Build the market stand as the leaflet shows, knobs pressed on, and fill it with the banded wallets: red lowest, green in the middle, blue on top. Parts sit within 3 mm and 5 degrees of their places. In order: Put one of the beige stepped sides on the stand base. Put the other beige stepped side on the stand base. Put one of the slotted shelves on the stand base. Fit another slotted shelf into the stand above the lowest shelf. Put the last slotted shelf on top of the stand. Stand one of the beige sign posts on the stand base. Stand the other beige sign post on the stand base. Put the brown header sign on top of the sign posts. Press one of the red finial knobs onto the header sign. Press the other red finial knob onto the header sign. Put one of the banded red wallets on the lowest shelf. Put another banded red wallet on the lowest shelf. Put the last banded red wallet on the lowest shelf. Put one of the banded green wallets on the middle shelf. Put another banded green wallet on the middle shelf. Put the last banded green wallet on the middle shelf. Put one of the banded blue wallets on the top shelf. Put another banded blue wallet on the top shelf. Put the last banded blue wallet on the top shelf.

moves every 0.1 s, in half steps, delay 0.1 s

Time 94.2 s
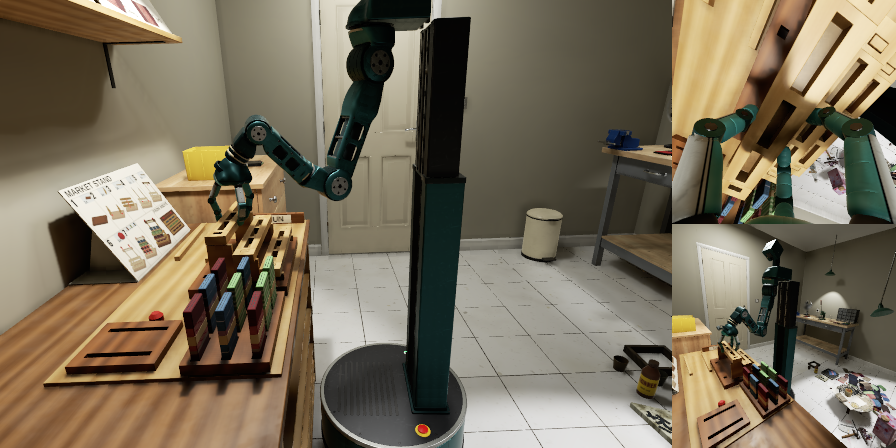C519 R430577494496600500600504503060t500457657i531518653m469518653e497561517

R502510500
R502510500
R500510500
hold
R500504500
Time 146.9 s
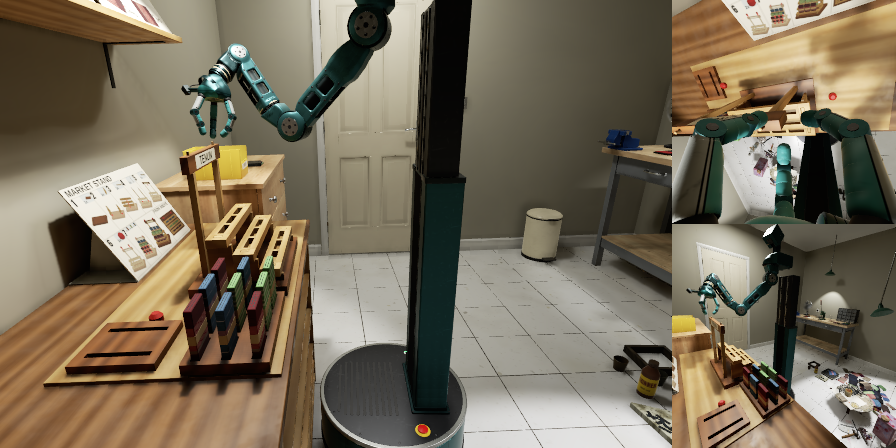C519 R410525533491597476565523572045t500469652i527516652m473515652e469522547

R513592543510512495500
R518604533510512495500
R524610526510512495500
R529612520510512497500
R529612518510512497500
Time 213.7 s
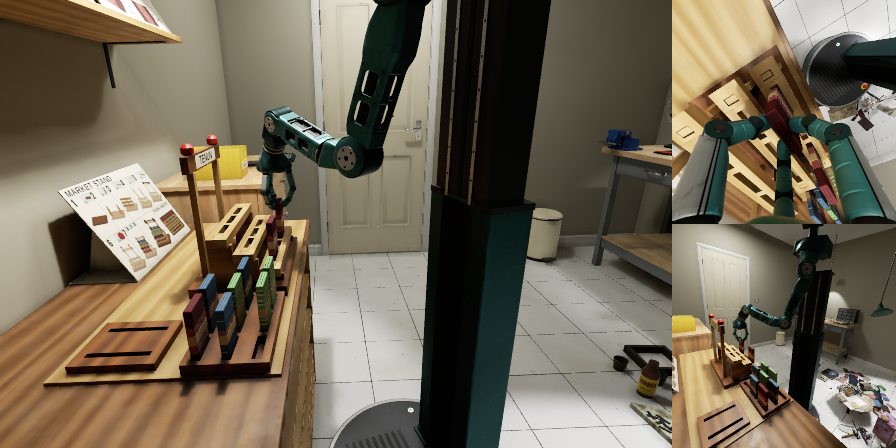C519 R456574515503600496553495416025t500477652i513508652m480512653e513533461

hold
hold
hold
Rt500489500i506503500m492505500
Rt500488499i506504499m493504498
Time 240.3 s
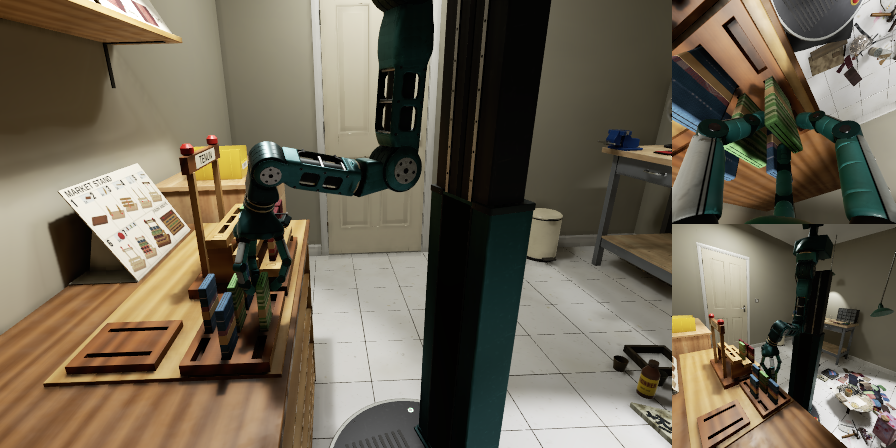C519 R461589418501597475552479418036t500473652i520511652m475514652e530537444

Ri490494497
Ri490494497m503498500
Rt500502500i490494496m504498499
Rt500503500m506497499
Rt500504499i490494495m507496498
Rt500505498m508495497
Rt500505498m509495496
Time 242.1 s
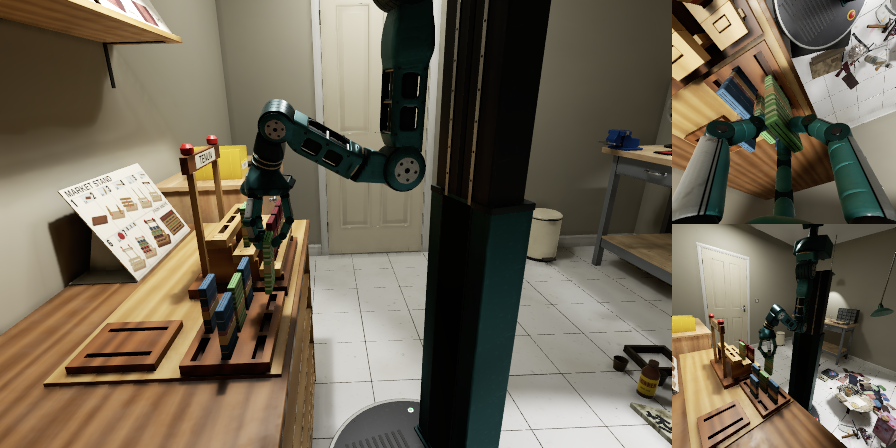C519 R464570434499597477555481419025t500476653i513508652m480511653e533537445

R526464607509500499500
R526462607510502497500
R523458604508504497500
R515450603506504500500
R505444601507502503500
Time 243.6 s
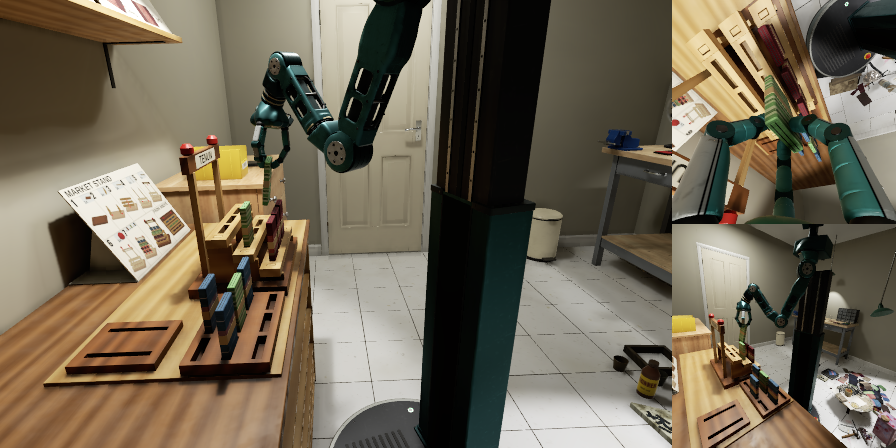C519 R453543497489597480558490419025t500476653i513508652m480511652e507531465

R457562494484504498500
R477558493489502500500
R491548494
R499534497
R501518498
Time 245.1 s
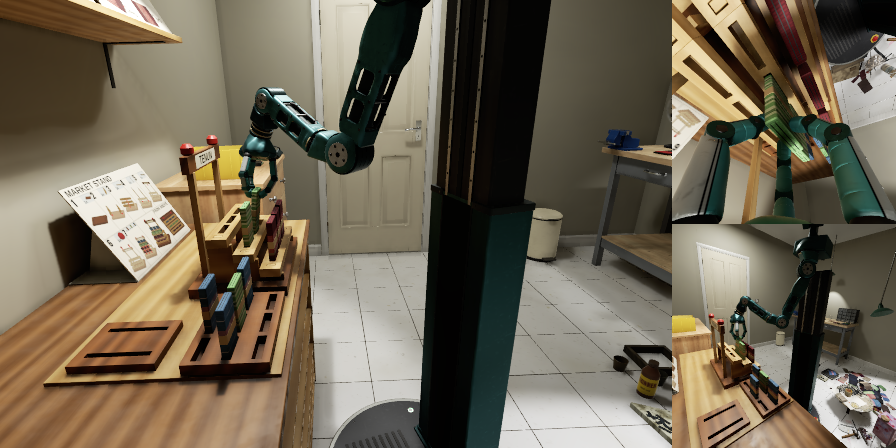C519 R445562496491595470555480419025t500476653i513508652m480511652e508531463

R504502506499500497500
R499502502500500494500
R493504497503500493500
R489506496504500491500
R487508495504500491500
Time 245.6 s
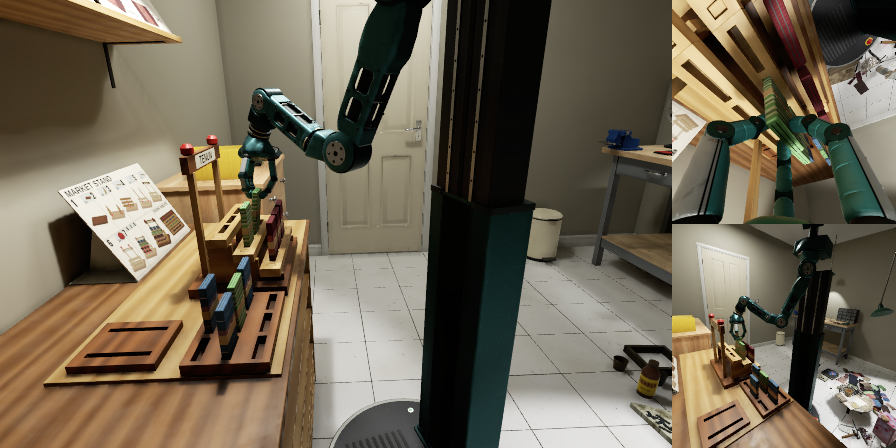C519 R444562496495596471555479419024t500477653i514508652m481511652e506531464

R489510496504500491500
R491510496504500491500
R491506496503500493500
R491506496503500493500
R493508495
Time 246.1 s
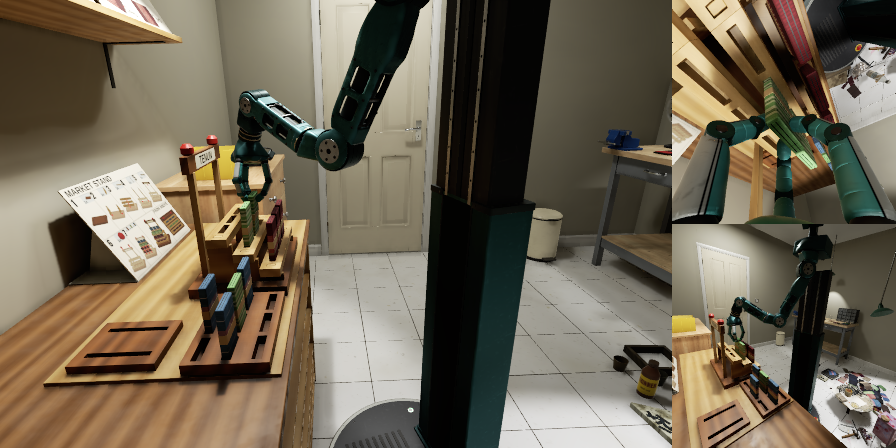C519 R442564495503597474553476418024t500477653i514508652m481511652e502529463

R498510499501500498500
R500512500
R500508500
hold
hold
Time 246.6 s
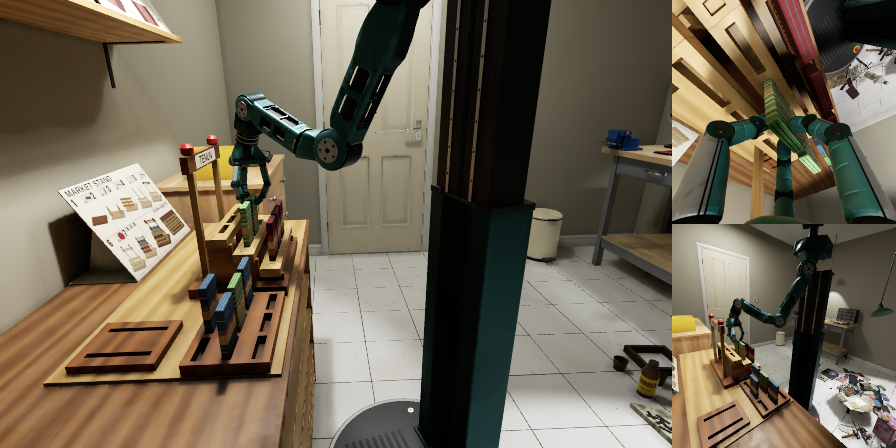C519 R441566495504597475552476418024t500477652i514508652m481511652e501529463

hold
Rt500488499i506504499m492504499
Rt500490498m494504498
Rt500490498i506504499m494504498
Rt500493500i508505500m491505500
Rt500497502i507504502m494504502
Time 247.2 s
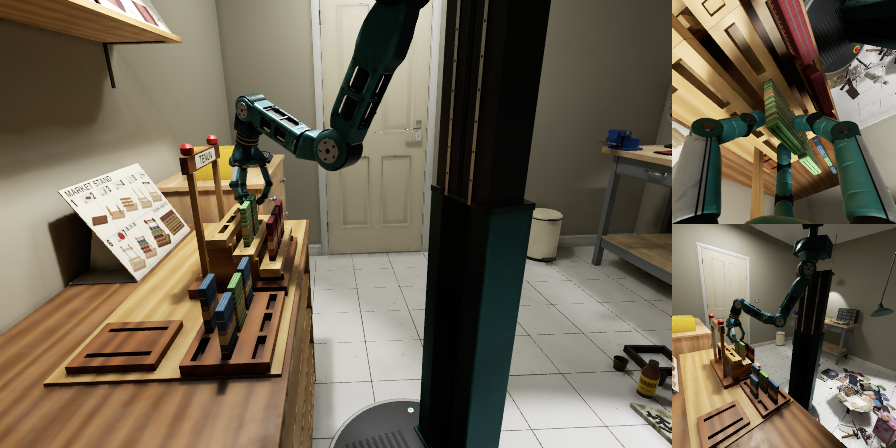C519 R441567495504597475552476418039t500467651i519511651m475514650e501529463

Rt500500502
R500500500m499500501
hold
hold
R500478500
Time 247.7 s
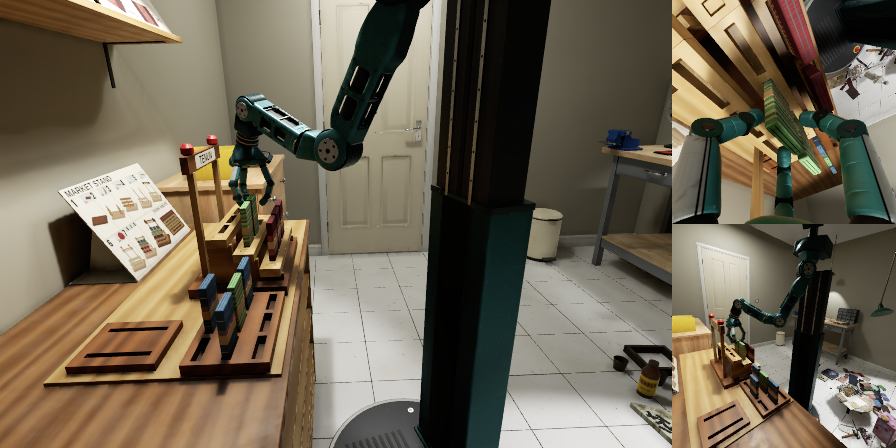C519 R441567495504597475553476418050t500465653i525515652m469518652e501529463

R498458499
R498452495
R499460487501500498500
R495472470503500497500
R492482449507500499500
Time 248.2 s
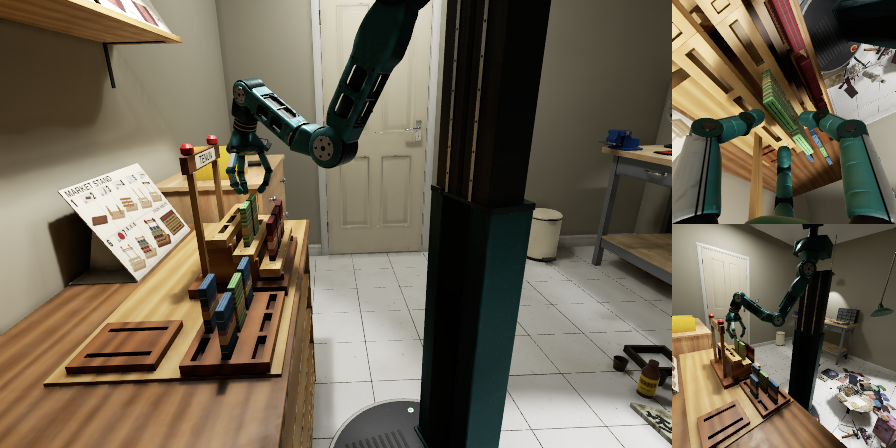C519 R441557493505597475552477418050t500465653i526515652m469518652e499528464

R493492426509498499500
R495498410512498498500
R498500393512498498500
R499500385512500498500
R504510383509500499500
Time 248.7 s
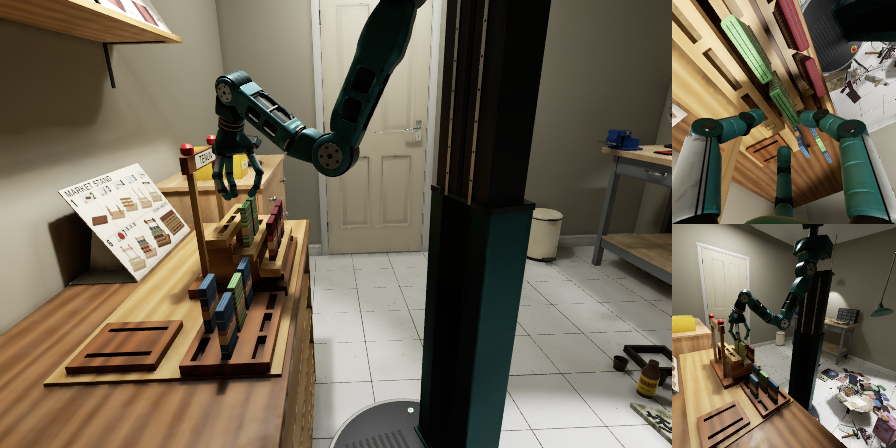C519 R440556470506599485553485417050t500465653i526515652m469518652e500530453

R508522385506502500500
R515538392506502500500
R520550396507502503500
R521554399507502505500
R521554399507502505500
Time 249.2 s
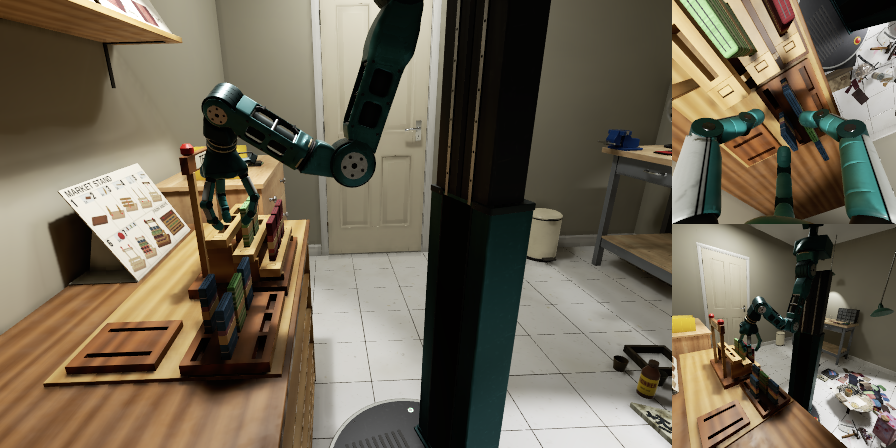C519 R443564441504600494552493415050t500465653i526515652m469518652e507533441

R518548406507500505500
R516544418505500504500
R512542438503500503500
R509542456501500503500
R505546476
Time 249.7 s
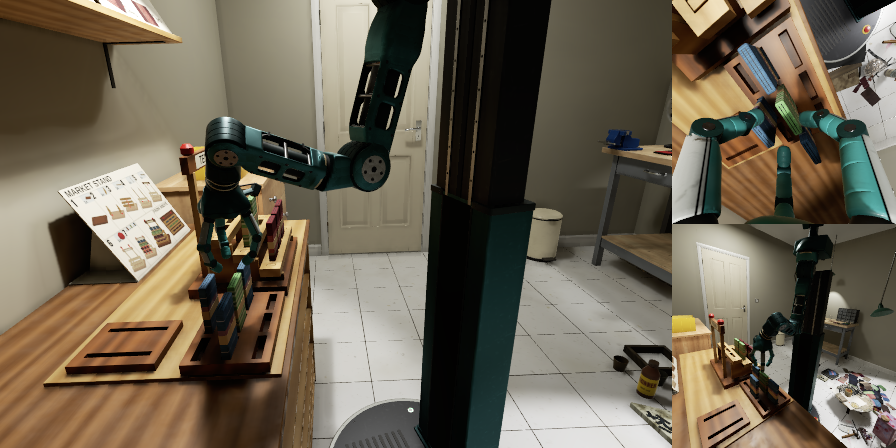C519 R447577419500600500552500414050t500465653i526515652m469518652e513534435

R503548493500498500500
R500542500
R499534502
R500518500
hold
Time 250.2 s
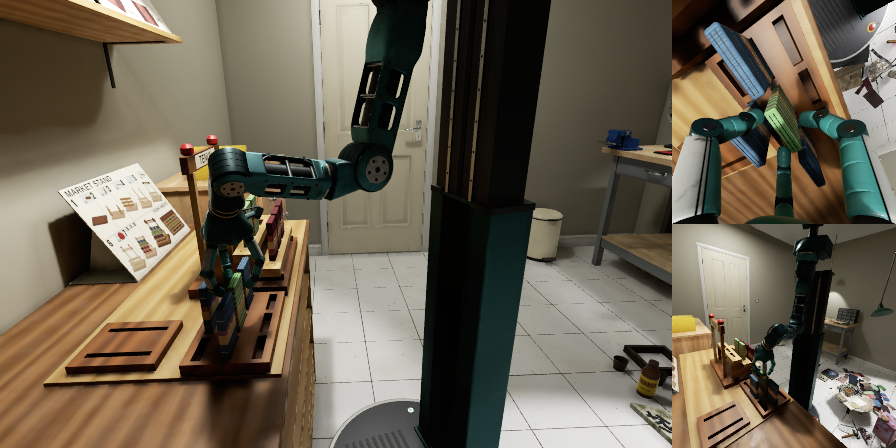C519 R448588418500600500552500415050t500465653i526515652m469518652e514535434

hold
hold
Rt500512500i494496502m508495501
Ri490494498
Ri489493497m509495500
Ri488493496
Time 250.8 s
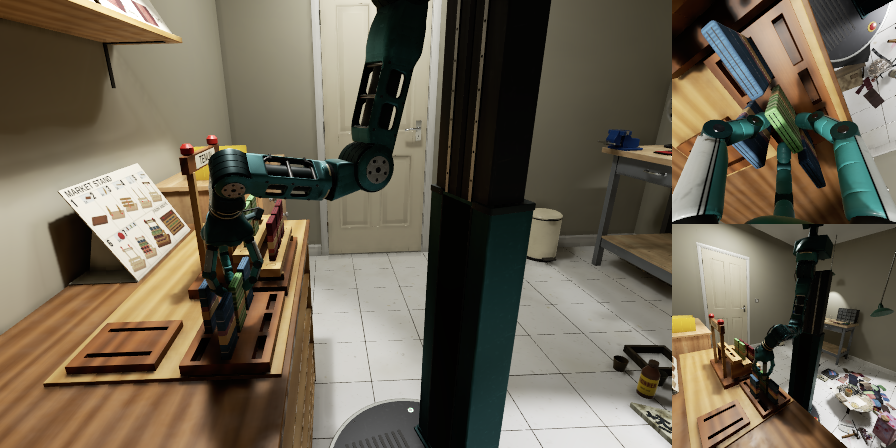C519 R448588417500600500552500415033t500475653i519511652m476514653e514535435

Ri489494497
Ri489494496
Ri489493494m503498499
Rm505497499
Rt500502499m506496498
Rt500503498m507496497
Rt500504498m508496497
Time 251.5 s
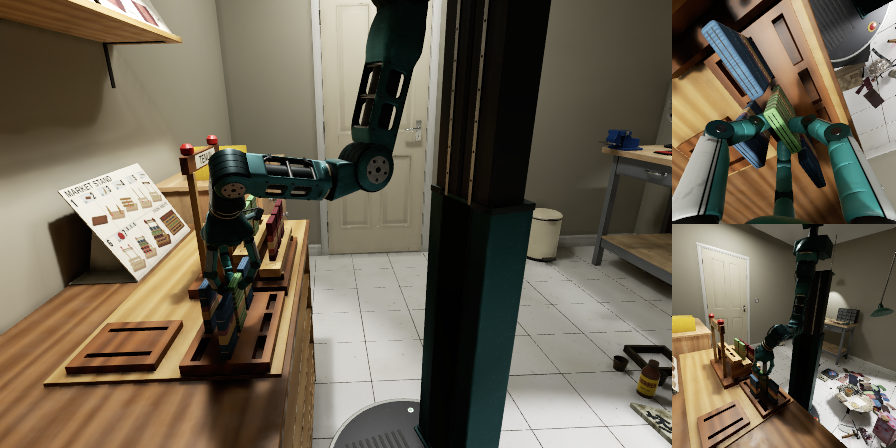C519 R448588417500600500552500415026t500476653i513507651m479512653e514535435

hold
R499496502
R499478502
R500456500
R498434499499500502500
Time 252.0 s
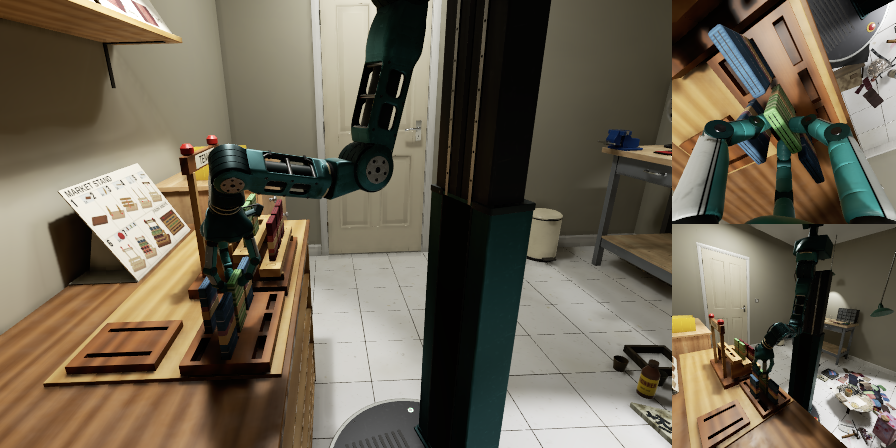C519 R447585418500600500552500415025t500476652i513508651m479512653e514535435

R496418500499500504500
R491402505497496507500
R487394512495494513500
R480388522494492519500
R477390532497492523500
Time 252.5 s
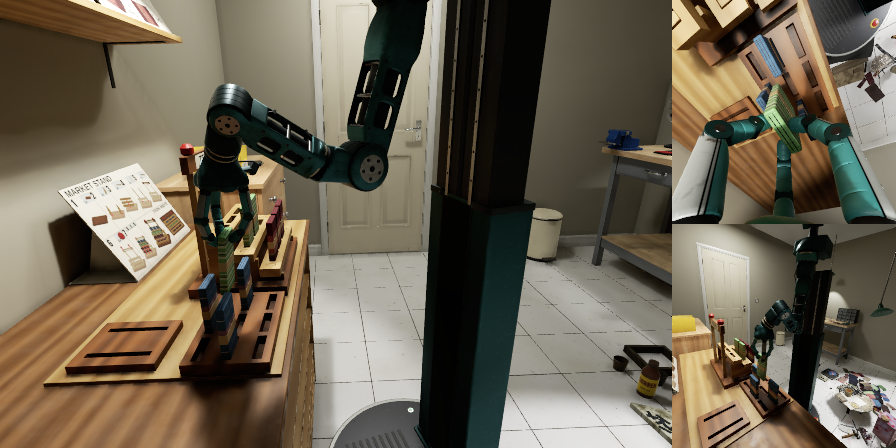C519 R445560419491600496555502416025t500476652i513508651m479512653e512534434

R478396545500492526500
R477406558502492527500
R481424568504496523500
R485446574506498517500
R489472580507500509500
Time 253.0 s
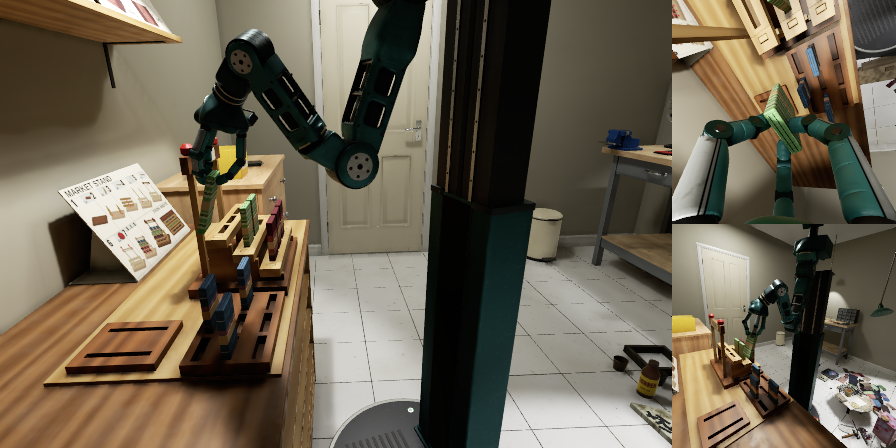C519 R439535434470595496558515420025t500476652i513508651m479512653e508533435

R493494588506504500500
R495516597505506493500
R497530604504508489500
R497538609505508487500
R494536612504508489500
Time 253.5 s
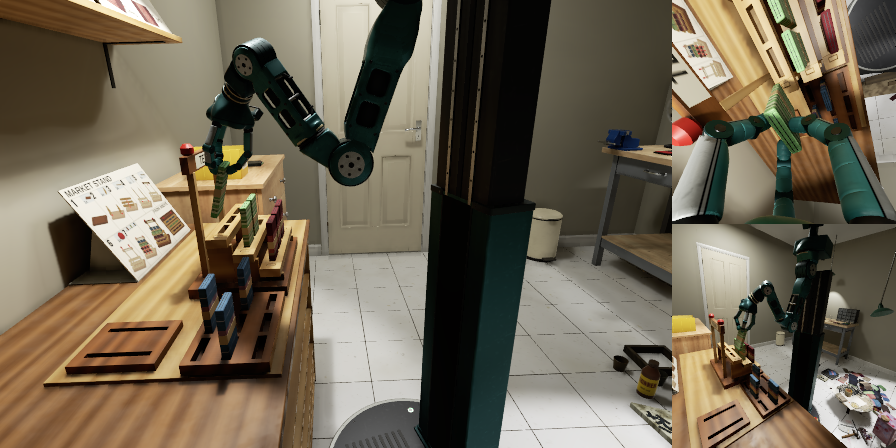C519 R437537459473596501555517418025t500476652i513508651m479512653e507533443

R491528613506508491500
R489516614509506495500
R490506617512504498500
R492500615511504500500
R499496610511504500500
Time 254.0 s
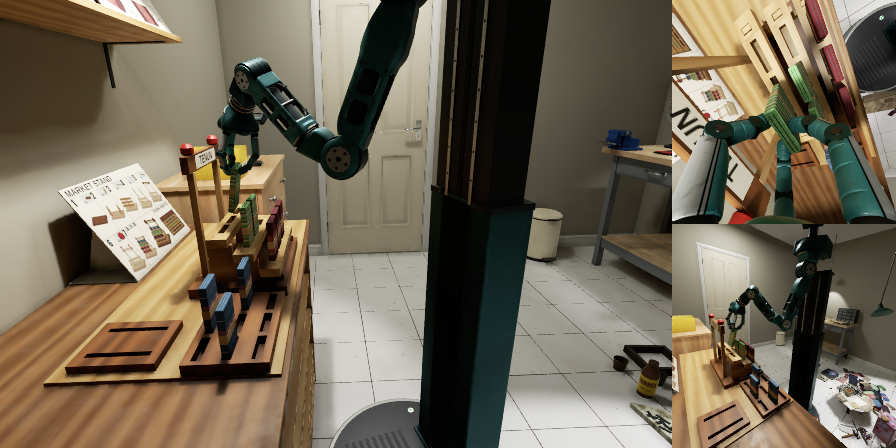C519 R435543491480598509552518417025t500476652i513508651m479512653e505532453

R506496602509504499500
R514502583505502498500
R521510565500500496500
R529522540494500493500
R531534519490500492500
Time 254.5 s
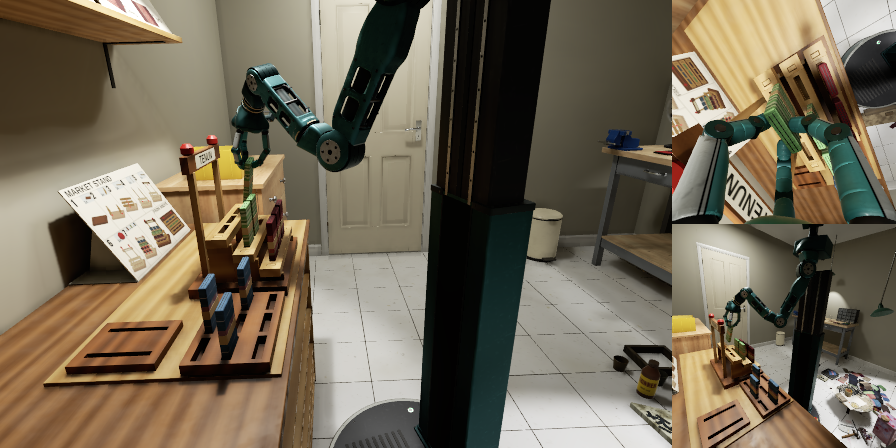C519 R439544514483598511551519416025t500476652i513508651m479512653e503530463

R527546502489500491500
R519554495491500494500
R510548496494500498500
R503534497498500499500
R500516500
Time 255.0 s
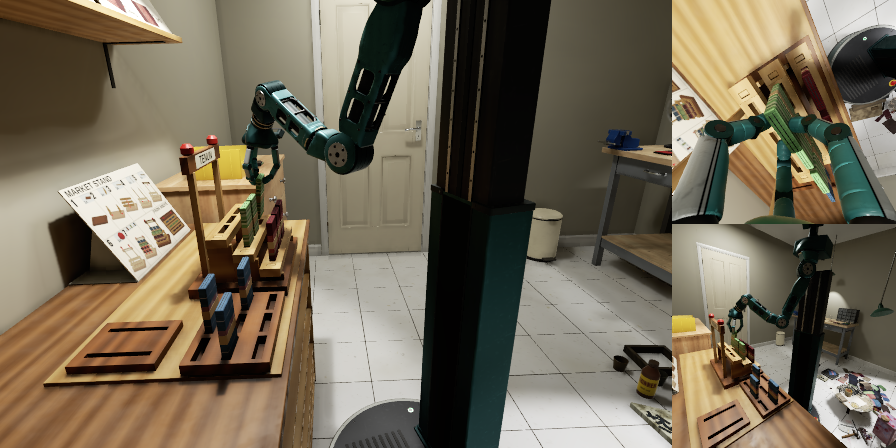C519 R444556514488599504552509415025t500476652i513508651m479512653e507531463

hold
R500500500
hold
R501500498
R500500496500498500500
R500500496498498499500
R499504497
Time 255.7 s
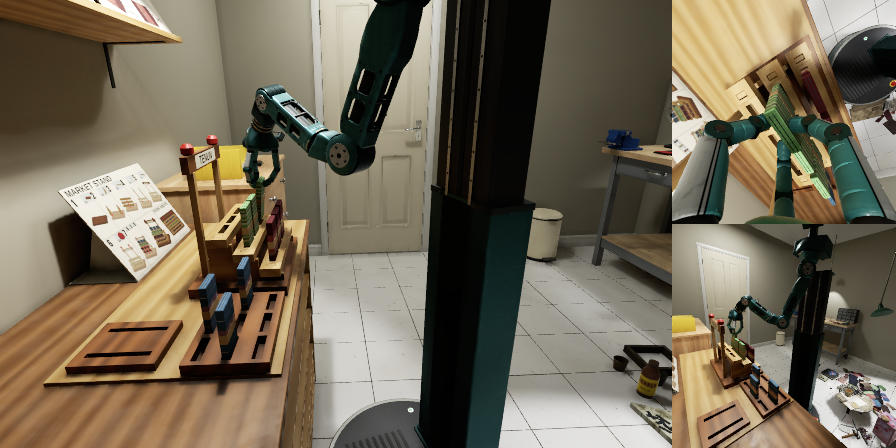C519 R444558514488599504552510415025t500476652i513508651m479512653e508532462

R500508500
R501512498
R501512498
R500512500
R503506497
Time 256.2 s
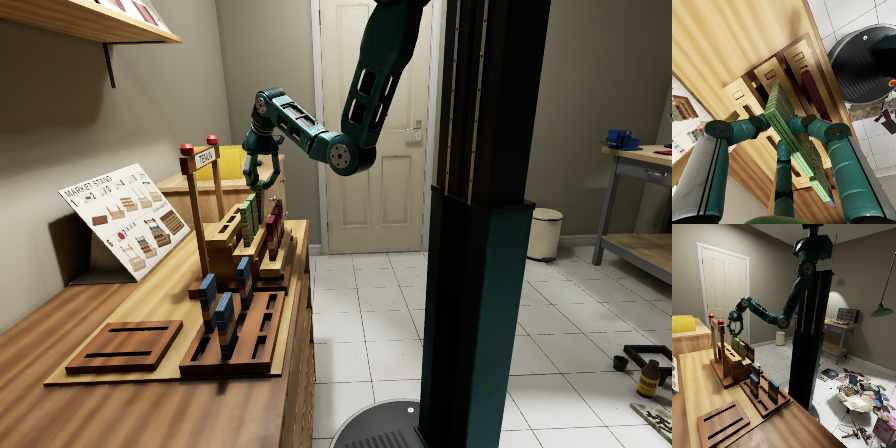C519 R444560513489599503553509416025t500476652i513508651m479512653e509532462

R507502494
R504502495499500497500
R496504499498500495500
R490504503497500492500
R488504504497500490500
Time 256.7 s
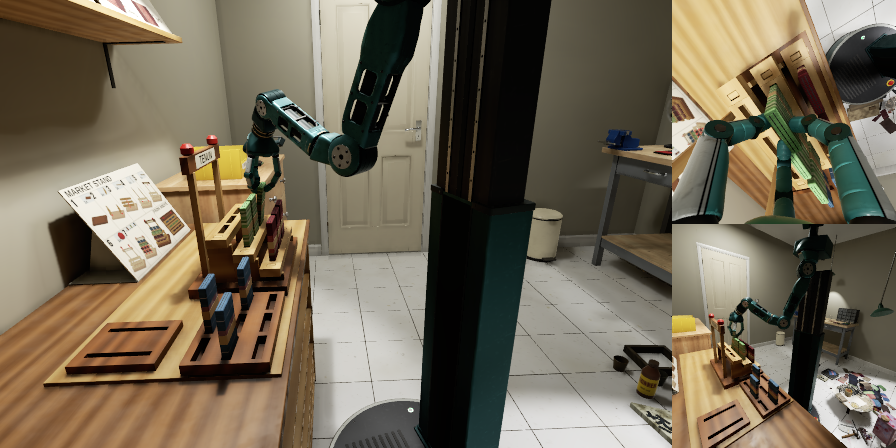C519 R445561513490599502553507415025t500476652i513508651m479512653e509532461

R490506504497500490500
R490504504497500490500
R490504503499500491500
R490504503499500493500
R492506503499500493500
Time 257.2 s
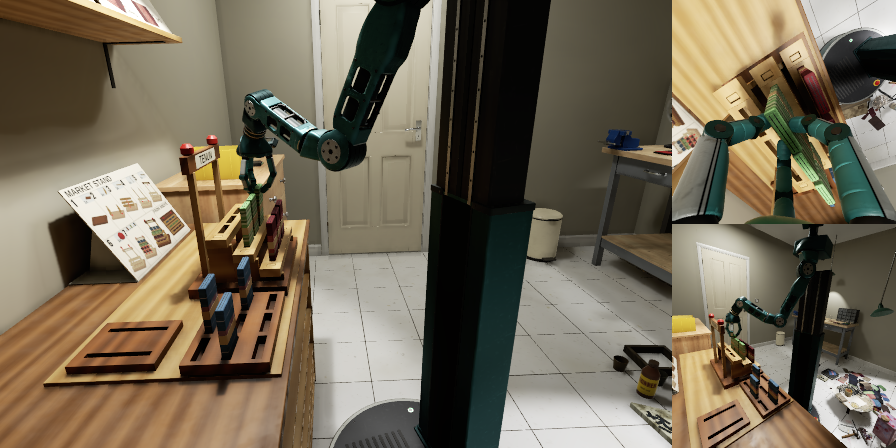C519 R442563514499600500553501415025t500476652i513508651m479512653e503529464

R495508502
R497510501
R500512500
R500508500
hold
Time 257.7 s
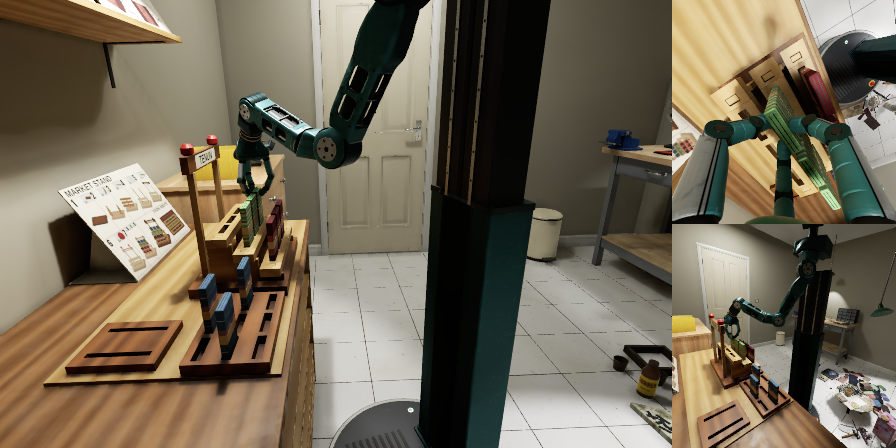C519 R441565514502600499553498415025t500476652i513508651m479512653e501529465

R501504498
hold
hold
Rt500487500i506504499m492505500
Rt500489499m493504499
Rt500489498i506504499m493504498
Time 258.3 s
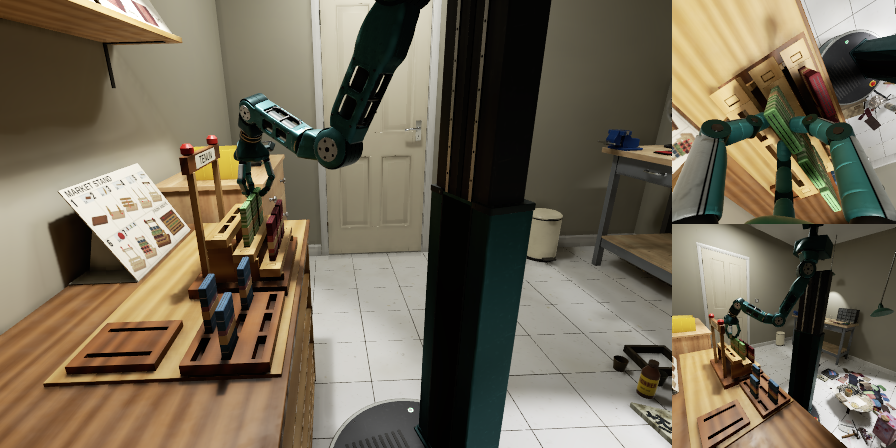C519 R441566514502600499553498415033t500470652i515509650m477513652e501529465

Rt500495500i509505501m492504500
Rt500499501i508504502m496502501
Rt500501502i505503502
Rt500502501
hold
hold
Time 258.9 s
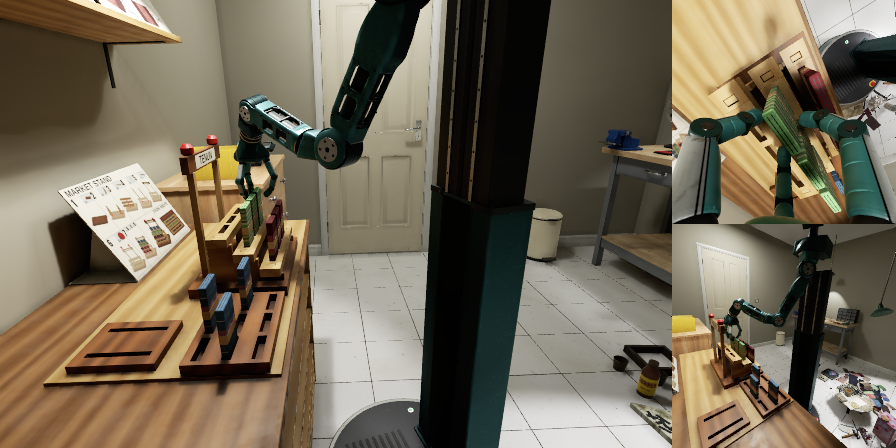C519 R441566514502600499553498415050t500465652i526515652m470518652e502529465

hold
R500480500
R500462500
R499458493
R499466482
R498476462499500502500
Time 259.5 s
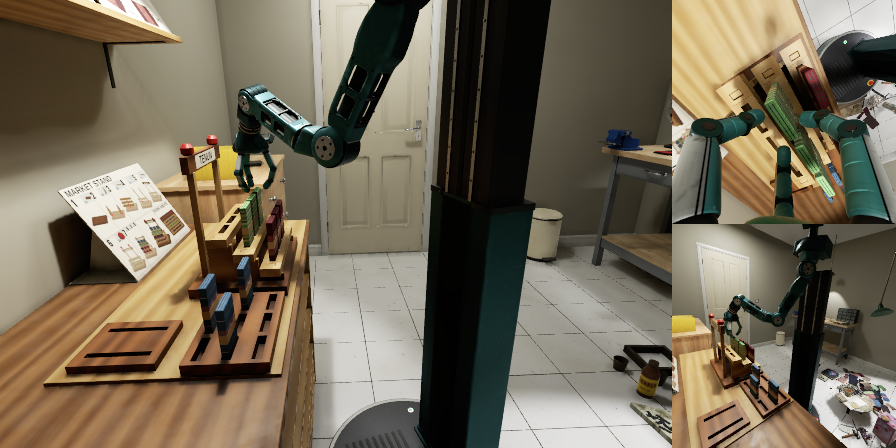C519 R441559513502600500553499415050t500465652i526515652m470518652e500528466

R497484443500500506500
R501490423501500509500
R502492408501500509500
R503492396501500509500
R504490389501500509500
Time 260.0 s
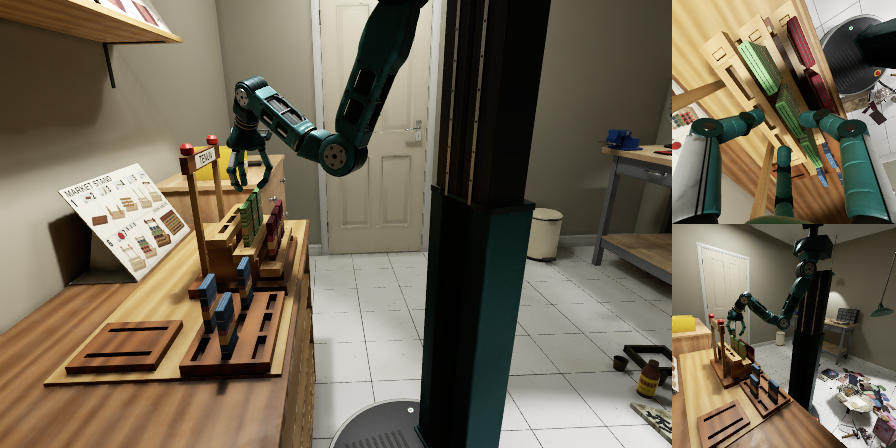C519 R440555494495600500553503415050t500465652i526515652m470518652e504531458

R504492387501500509500
R503498387500500511500
R500512388500500511500
R502526389497500512500
R507544397497500512500
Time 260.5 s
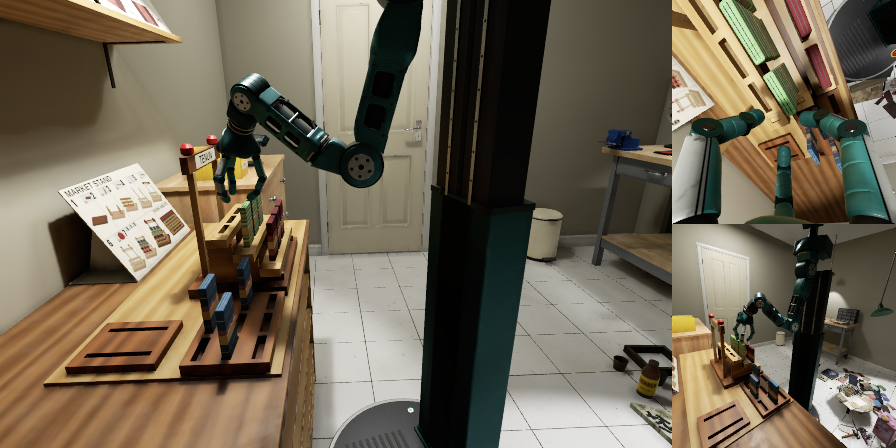C519 R441555464485599502552510415050t500465652i526515652m470518652e513535446

R513558404497502512500
R521568416496502511500
R526572431494500509500
R524572451495500507500
R520570467498500506500
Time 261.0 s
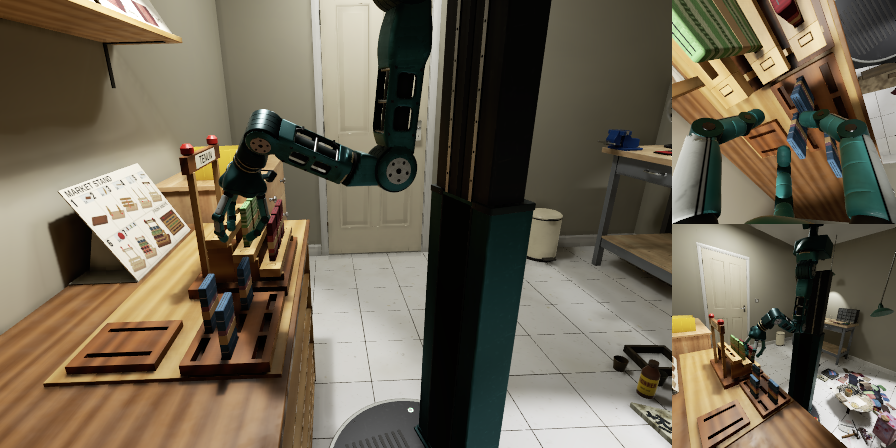C519 R445572441475597500550513415050t500465652i526515652m470518652e528537443

R510566485
R504560495
R500548500
R500532500
R500516500
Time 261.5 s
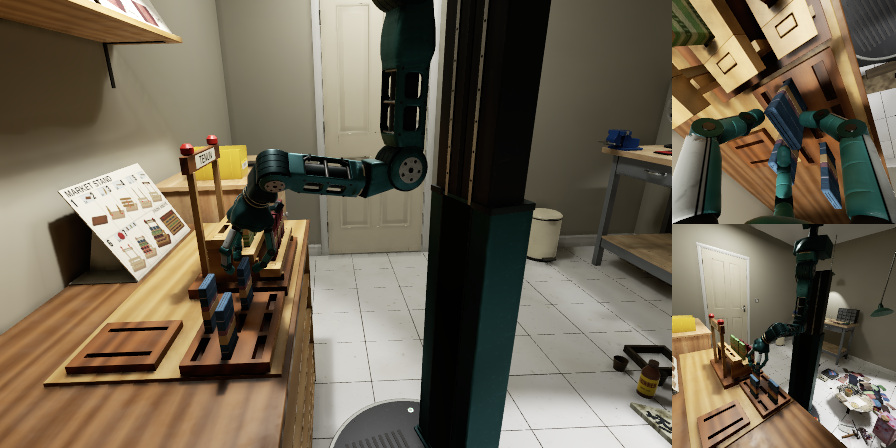C519 R447588438474596500550514414050t500465652i526515652m470518652e533537445

hold
hold
hold
Rt500511500i494496501m508495500
Ri491495499
Ri490494498m508495500
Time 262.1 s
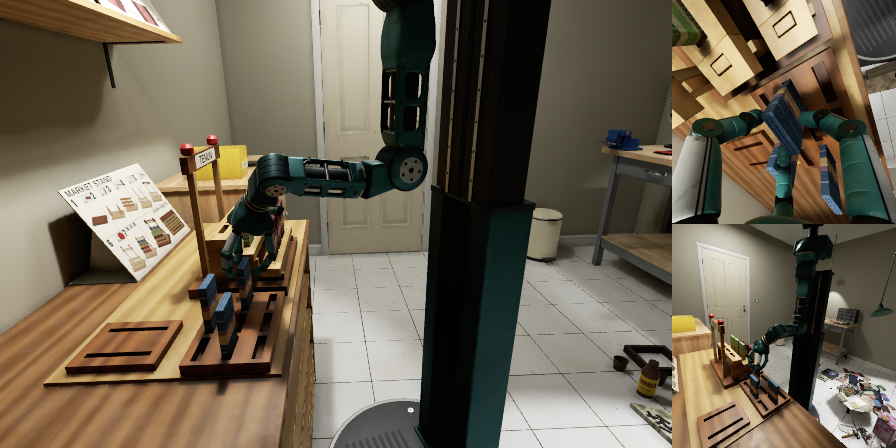C519 R447589438474596500550514414046t500468653i524514653m471517653e534537445

Rt500503500i489494497
Ri489494497
Ri489494496m502499500
Rt500502500i489493495m503498500
Rt500503499m505497499
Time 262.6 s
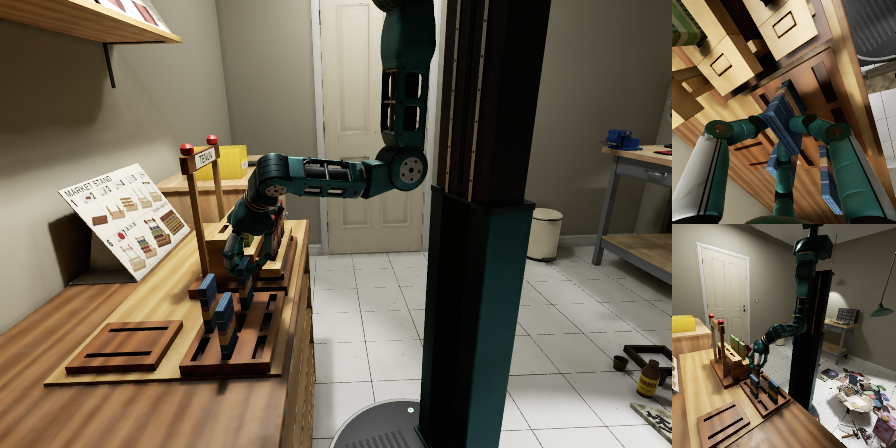C519 R447589438474596500550513414027t500475653i514508652m478513653e534537445

Rt500504499m506496498
Rt500505498m507496497
Rt500506498m508495496
hold
R500496500
R500478500
R498458499
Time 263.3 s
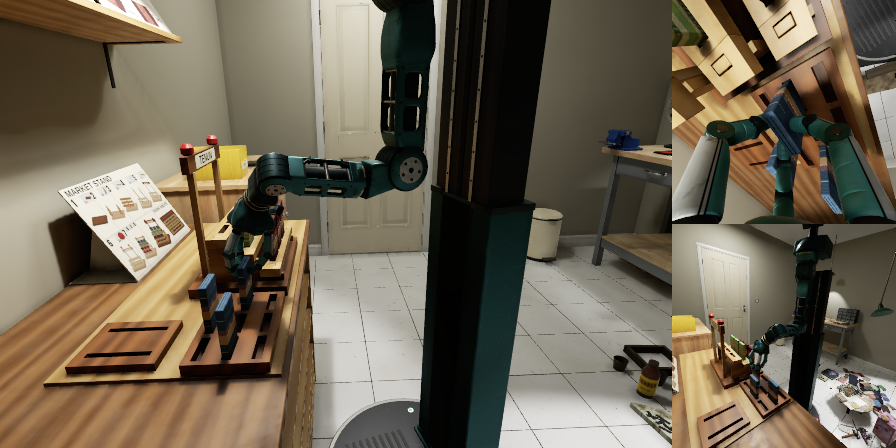C519 R447588438474597500550513414025t500477653i514508652m480512652e534537445

R497436501499498502500
R497420501497498501500
R492406503497496503500
R484396509495494507500
R480396518493496506500
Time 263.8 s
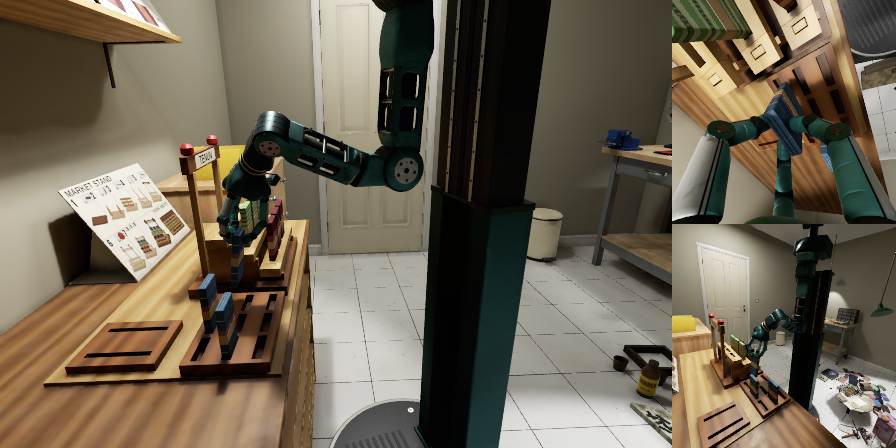C519 R446567438471596497552513415024t500477652i514508652m481511652e531537444

R476402527493496506500
R474422537495496507500
R472440547
R468462563498498499500
R463476576
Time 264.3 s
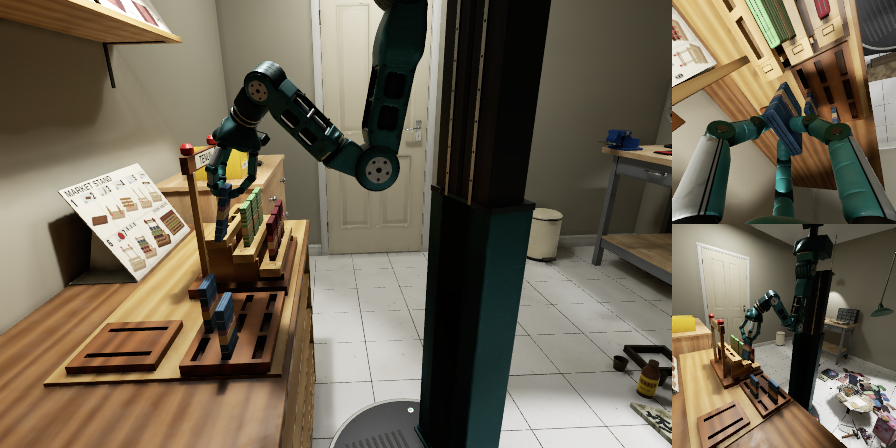C519 R439546448467594492554511417024t500478652i514508652m481511652e520536443

R466486585501502496500
R471488588503506497500
R478492577503506497500
R485498565503506497500
R492508546503506499500
